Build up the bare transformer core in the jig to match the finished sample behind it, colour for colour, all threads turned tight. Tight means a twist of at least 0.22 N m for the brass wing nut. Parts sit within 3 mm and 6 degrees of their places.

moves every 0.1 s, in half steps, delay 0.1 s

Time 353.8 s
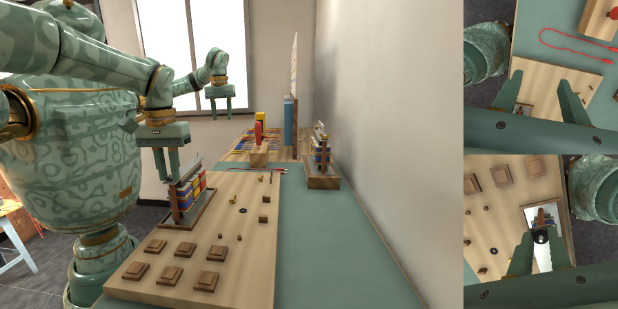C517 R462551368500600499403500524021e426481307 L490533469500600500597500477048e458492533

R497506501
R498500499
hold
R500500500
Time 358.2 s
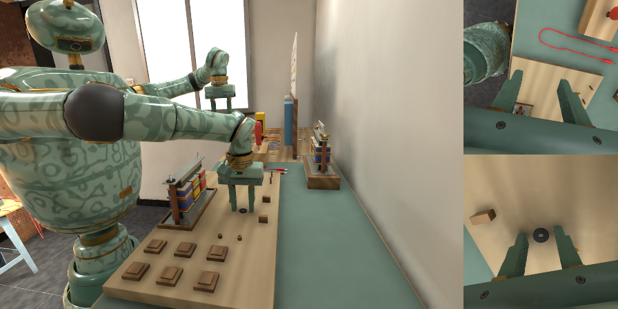C517 R503582379500600500403500524036e449508334 L490533469500600500597500477048e458492533

R498508499
R498508499
R498498499
hold
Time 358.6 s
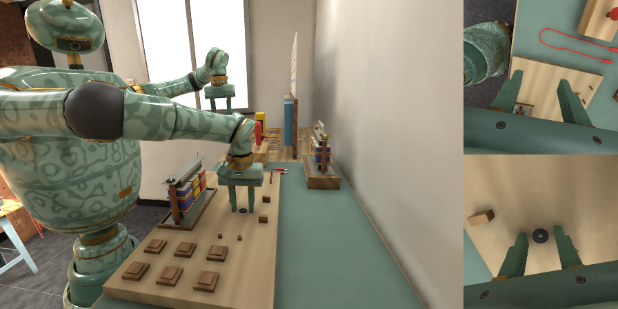C517 R503582380500600500403500524036e449508335 L490533469500600500597500477048e458492533

hold
hold
hold
R500500500
R500500500500500500480
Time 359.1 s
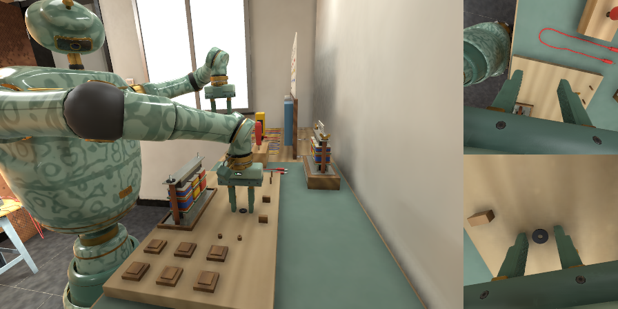C517 R503582379500600500403500524036e449507335 L490533469500600500597500477048e458492533

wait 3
R500498500500500500495
hold
hold
R497484501
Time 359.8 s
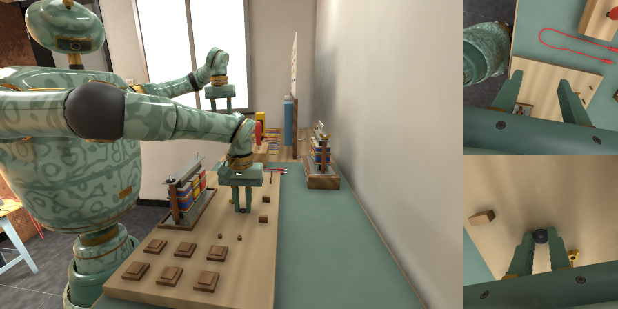C517 R503582379500600500403500524020e449507335 L490533469500600500597500477048e458492533

R495466504
R484442513
R473424527
R459412540
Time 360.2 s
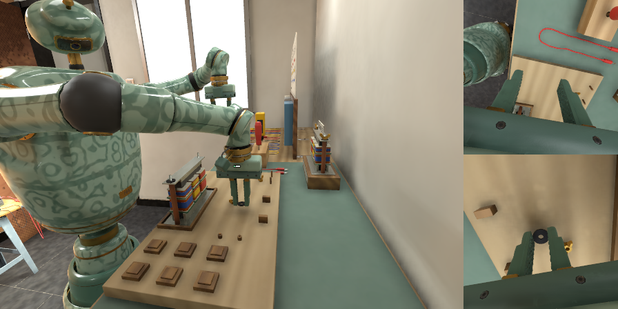C517 R502575381500600500403500524020e449503334 L490533469500600500597500477048e458492533

R447412552
R440412559
R438416562
R437420564
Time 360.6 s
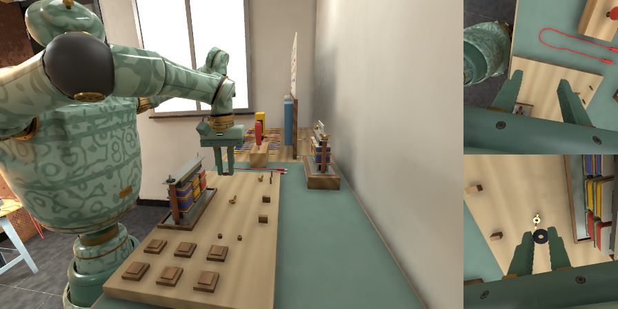C517 R492556391501600500403501524020e447489335 L490533469500600500597500477048e458492533

R435426567
R434436569e487438542
R437452564
R454484544
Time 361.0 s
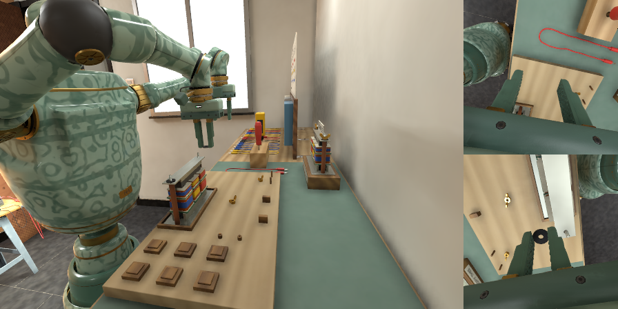C517 R477539407501600500403501524020e444473344 L490533469500600500597500477048e458492533

R476512522
R493516507
hold
hold
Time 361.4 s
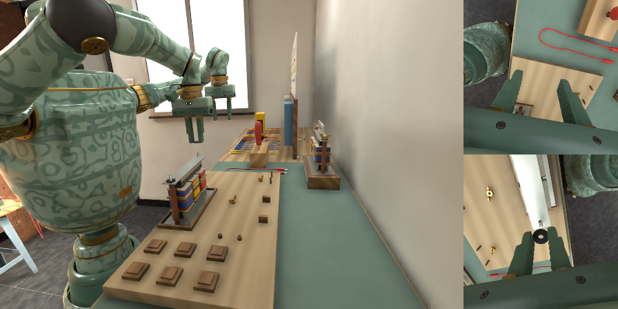C517 R472540412500600500403500524020e444473346 L490533469500600500597500477048e458492533

hold
hold
R500504500
R500508500
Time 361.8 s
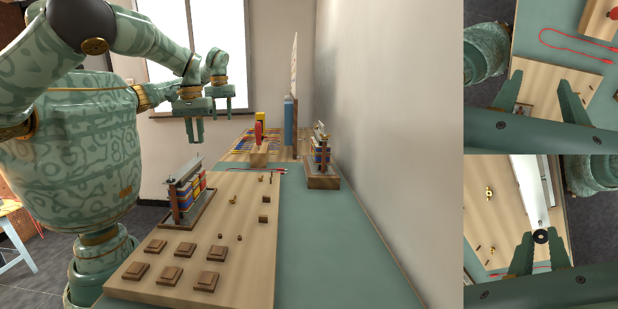C517 R472540412500600500403500524020e445474346 L490533469500600500597500477048e458492533

R498510499
R498512499499500502500
R500510500
R499510502
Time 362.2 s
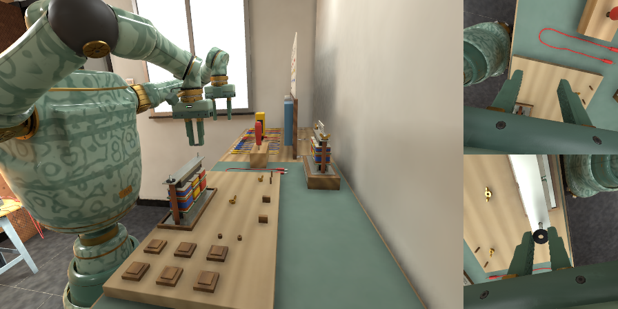C517 R472542412500600500403500524020e445475346 L490533469500600500597500477048e458492533

R497510501
R498510499
R500510500
R500510500
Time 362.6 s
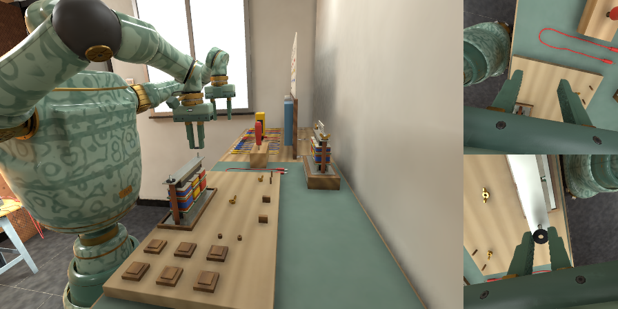C517 R472545412499600500403499524020e446476346 L490533469500600500597500477048e458492533

R498510499
R498510499
R498506499
R500504500
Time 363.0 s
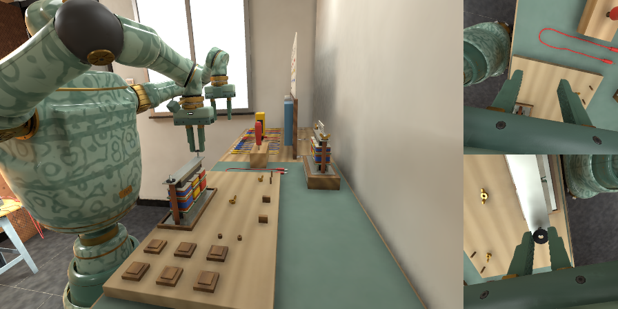C517 R472547412499600500403499524020e446477346 L490533469500600500597500477048e458492533

R500504500
R499504502
R497502501
R498502499
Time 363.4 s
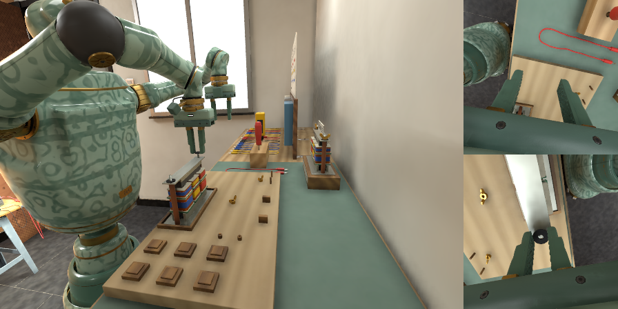C517 R472548412499600500403500524020e447478346 L490533469500600500597500477048e458492533

R500504500
R500504500
R497504501
R497504501
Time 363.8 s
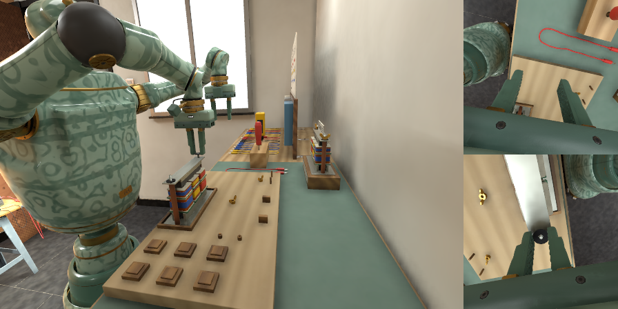C517 R472549412499600500403499524020e447479346 L490533469500600500597500477048e458492533

R500506500
R500508500
R500510500
R498510499
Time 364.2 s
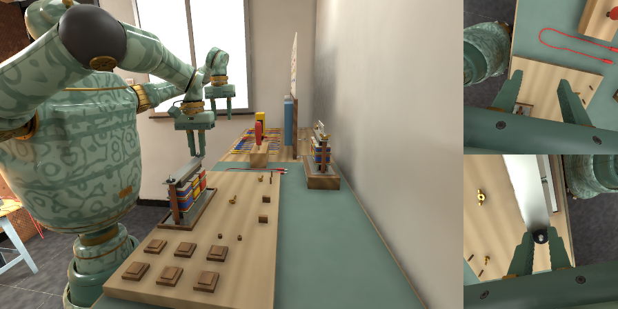C517 R472551412499600500403499524020e447480346 L490533469500600500597500477048e458492533

R498508499
R500508500
R500500500
hold
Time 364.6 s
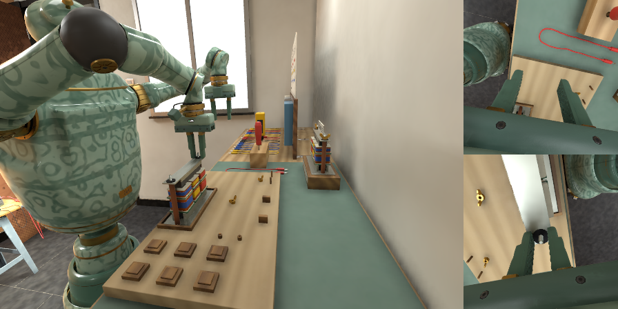C517 R472552412500600500403500524020e447480346 L490533469500600500597500477048e458492533

hold
hold
hold
hold
R498500499500500500512
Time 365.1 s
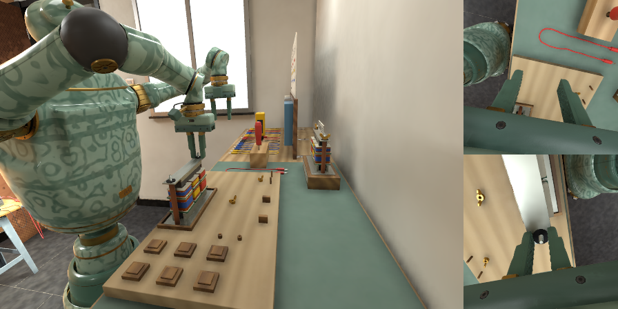C517 R472552412500600500403500524020e447480346 L490533469500600500597500477048e458492533

hold
R500500500
hold
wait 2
R497478501
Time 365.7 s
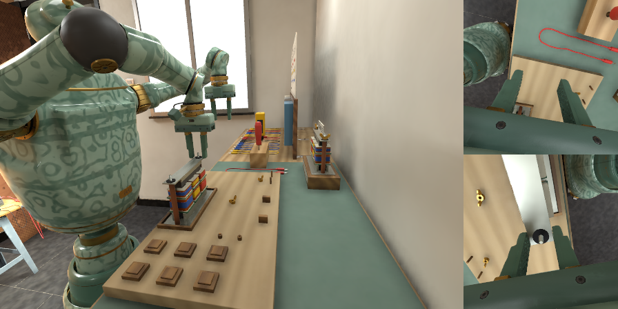C517 R472552412500600500403500524032e447480346 L490533469500600500597500477048e458492533

R503458495500502500500
R532460473498516499500
R561476451500530500500
R575508437500536500500
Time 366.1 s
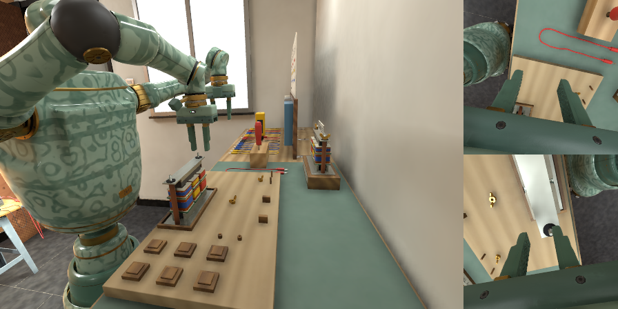C517 R477545408500600499405500532032e446477345 L490533469500600500597500477048e458492533

R577540433501538498500
R569566442501532498500
R555584452500526500500
R537596469498518499500
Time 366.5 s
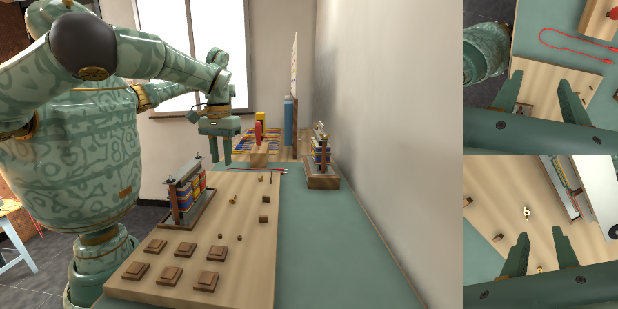C517 R492555395499600500416499555032e447483340 L490533469500600500597500477048e458492533

R521596483499512497500
R510576492
R502552497
R499524502e502508504
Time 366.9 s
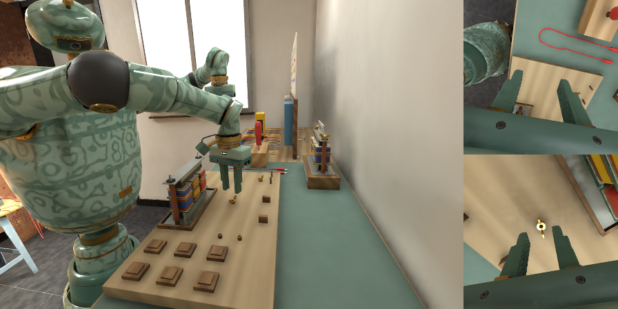C517 R497574391500600500421500561032e450497340 L490533469500600500597500477048e458492533

hold
R499498502
hold
R498502499
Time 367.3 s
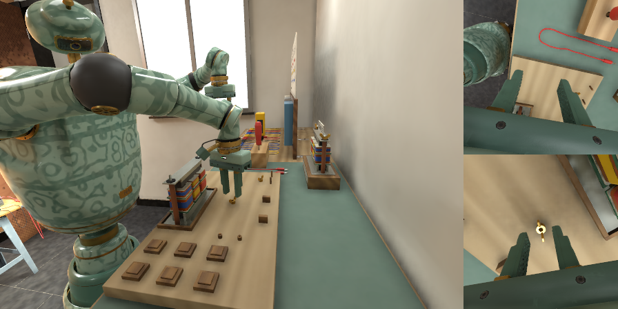C517 R497575391500600500420500561032e450497340 L490533469500600500597500477048e458492533

R498504499
R499508502
R499510502500498500500
R500510500
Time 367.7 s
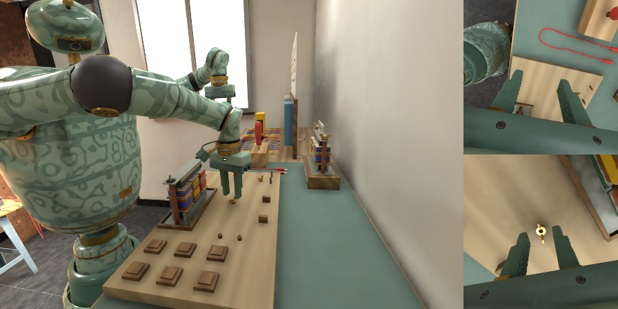C517 R497577391500600500420500560032e450498340 L490533469500600500597500477048e458492533

R500508500500498500500
R499508502
R497510501
R498510499
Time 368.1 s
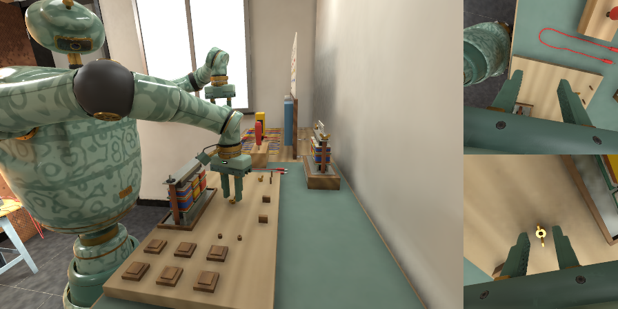C517 R497579391500600500420500559032e451500341 L490533469500600500597500477048e458492533

R500510500
R500510500
R499508502
R499508502
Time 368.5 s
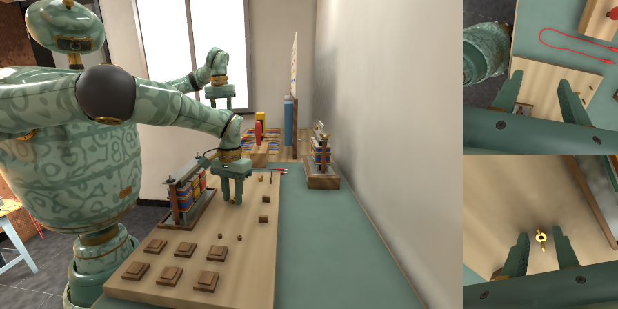C517 R497581391500600500420500559032e451501341 L490533469500600500597500477048e458492533

R498510499
R498508499
R498500499
hold
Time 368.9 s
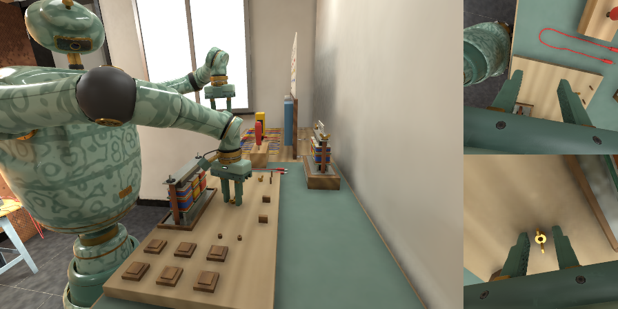C517 R497582391500600500420500559032e451502341 L490533469500600500597500477048e458492533

R500500500500500500497
hold
hold
hold
R498498499500500500479
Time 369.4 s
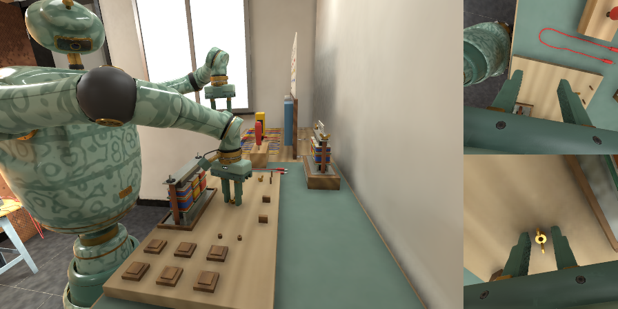C517 R497582391500600499420500559029e451502341 L490533469500600500597500477048e458492533

hold
hold
hold
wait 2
R497482498500498500500
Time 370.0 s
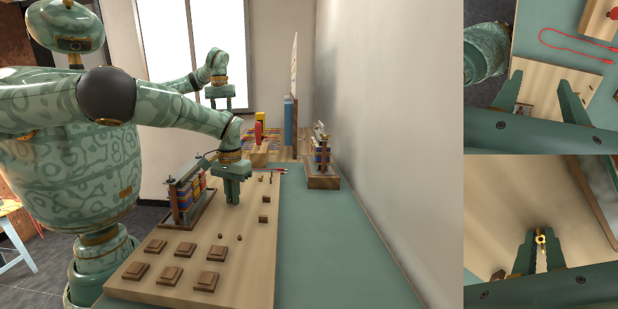C517 R497582391500600499420500559013e451502341 L490533469500600500597500477048e458492533

R492460495500496500500
R472434481500492500500
R450416467500486500500
R435404457502480501500
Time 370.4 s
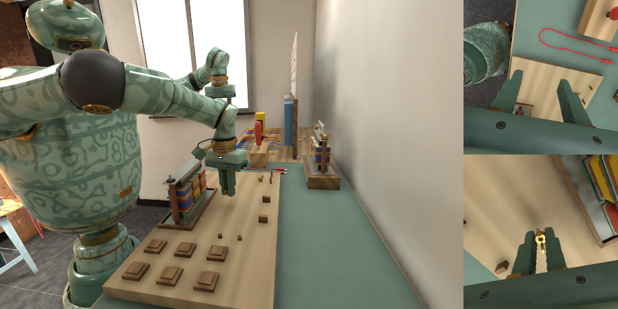C517 R493572389501600500417501556013e449496337 L490533469500600500597500477048e458492533

R426402452501476503500
R421404449498476503500
R418408446498474503500
R415416444499474502500
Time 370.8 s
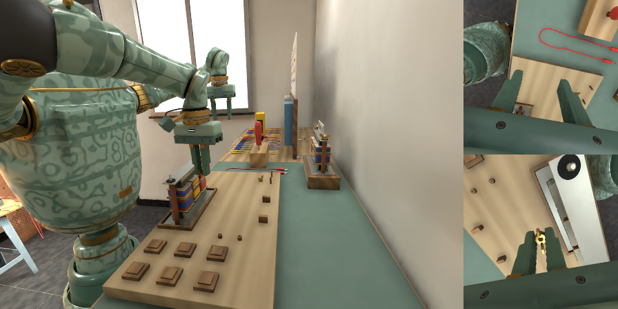C517 R477551378501600500409501540013e438482321 L490533469500600500597500477048e458492533

R418430446499474502500
R440468461498480503500
R467504478498490503500
R486512493
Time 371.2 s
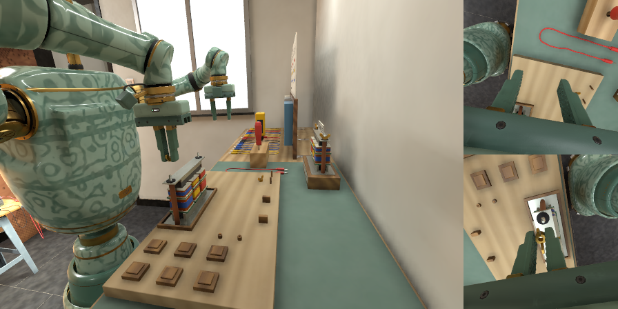C517 R462540369501600500403501525013e424475308 L490533469500600500597500477048e458492533

hold
R498500499500498500500
hold
hold
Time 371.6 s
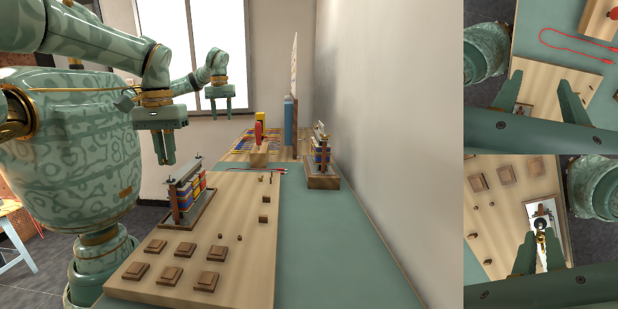C517 R461541368500600500403500524013e424476307 L490533469500600500597500477048e458492533

hold
R499504502
R499508502e500498500
R500510500
R500508500
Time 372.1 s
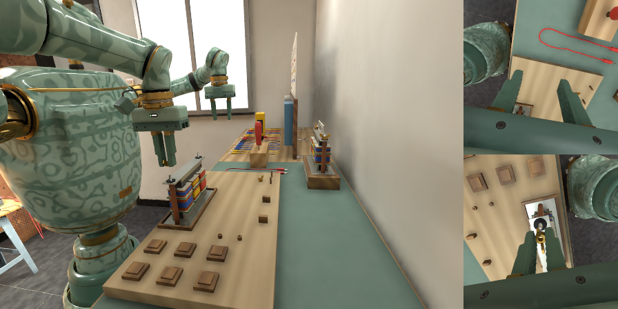C517 R461543368500600500403500524013e424476307 L490533469500600500597500477048e458492533

R499510502
R499510502
R500508500
R498508499
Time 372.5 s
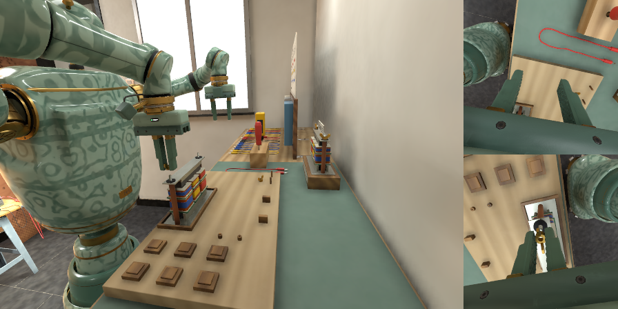C517 R462545368500600500403500524013e425477307 L490533469500600500597500477048e458492533

R498510499
R500510500
R500506500
R498504499
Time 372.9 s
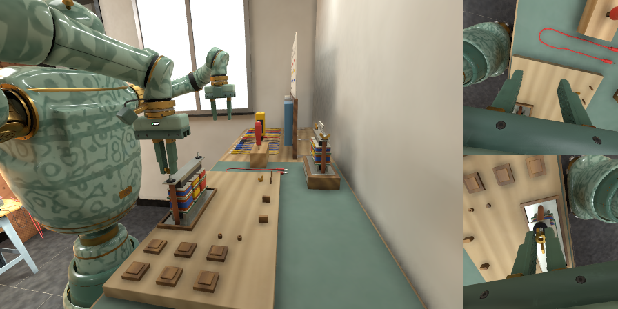C517 R462547368500600500403500524013e425479307 L490533469500600500597500477048e458492533

R497504501
R499504502
R500504500
R500504500
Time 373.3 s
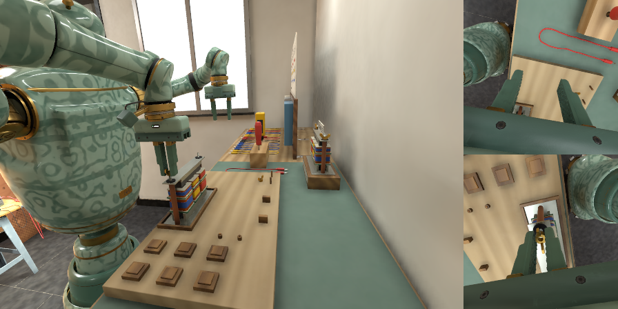C517 R462548368500600500403500524013e425479307 L490533469500600500597500477048e458492533

hold
R497504501
hold
R500504500
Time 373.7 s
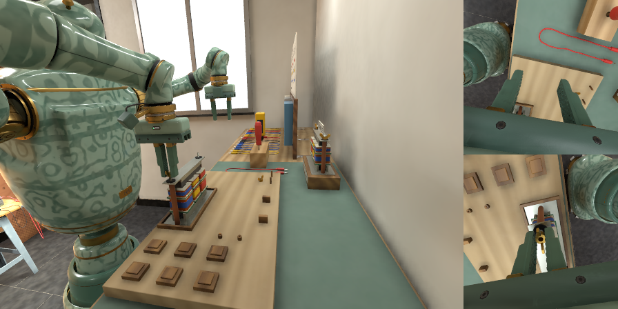C517 R462549368500600500403500524013e426480307 L490533469500600500597500477048e458492533

R500506500
R498508499
R497508501
R500508500
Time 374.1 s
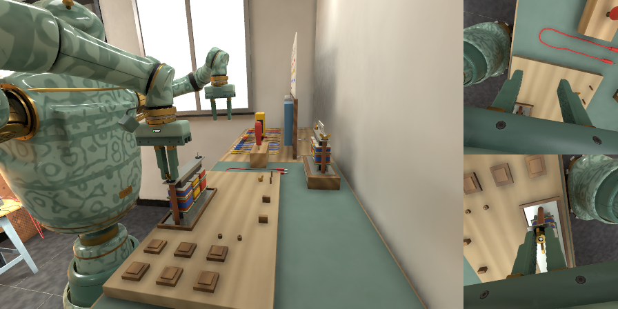C517 R462551368500600500403500524013e426481307 L490533469500600500597500477048e458492533

hold
R500500500
hold
hold
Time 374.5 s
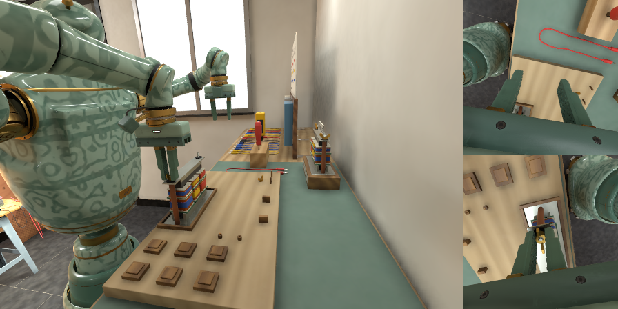C517 R462551368500600500403500524013e426481307 L490533469500600500597500477048e458492533

hold
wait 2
R500500500500542500500
R500500500500584500500
R500500500500598500500
